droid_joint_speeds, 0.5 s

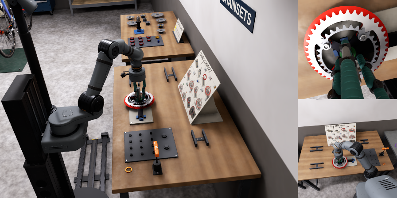R joints -19 -30 31 97 -16 60 3, 456 343 51, 0 0 -100, 50 -87 0, 42. Torso joints 718. Base. Camera 455 -1169 1070, 3 82 -57, 100 -8 -5

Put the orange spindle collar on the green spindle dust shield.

[-0.04, 0.08, -0.26, -0.28, -0.21, 0.65, -0.27, 0.70, 0.000, 0.000, 0.000, 0.000]
